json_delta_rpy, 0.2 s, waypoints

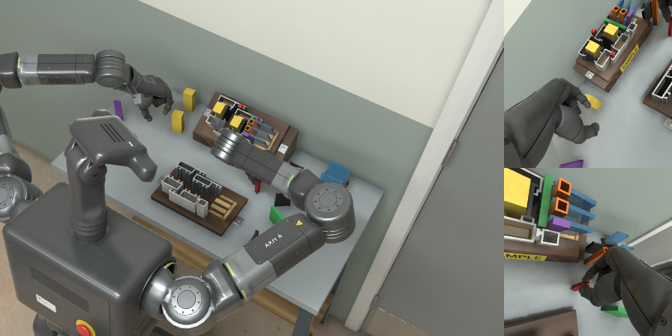R 520 -124 56, 0 0 -100, 85 -52 0, 0, tips 15 34 124, 16 54 125, 6 44 67, -10 40 59, -21 39 54. L 510 192 128, 0 0 -100, -91 42 0, 19, tips 15 -23 124, 15 -71 126, 7 -43 74, -10 -40 66, -22 -39 59. Base. Camera -345 -509 1277, 57 27 -78, 50 -86 7

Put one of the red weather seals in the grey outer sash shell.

{"right": {"grip": 0.01, "thumb": {"thumb_x": 2.0, "thumb_y": 12.0, "thumb_z": -4.0}, "index": {"index_x": 1.9, "index_y": -12.6, "index_z": -4.8}, "middle": {"middle_x": 0.0, "middle_y": 0.0, "middle_z": -3.0}, "ring": {"ring_x": 0.0, "ring_y": 1.0, "ring_z": -1.9}, "little": {"little_x": 0.0, "little_y": 1.0, "little_z": -1.6}}, "left": {"thumb": {"thumb_x": 0.0, "thumb_y": 0.5, "thumb_z": 0.0}, "index": {"index_x": -0.1, "index_y": 0.5, "index_z": -0.1}, "middle": {"middle_x": -0.2, "middle_y": -0.1, "middle_z": -0.5}, "ring": {"ring_x": 0.0, "ring_y": 0.0, "ring_z": 0.2}, "little": {"little_x": 0.2, "little_y": 0.0, "little_z": 0.0}}}
